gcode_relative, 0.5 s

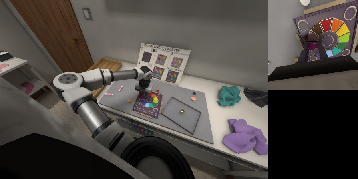R 636 169 812, 0 0 -100, 11 -99 0, 32. Base. Camera 239 36 1361, 59 30 -75, 46 -89 0

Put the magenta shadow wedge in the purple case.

G91 G1 X0.0 Y0.1 Z-6.9 A-0.2 B0.4 C0.0 S26.1
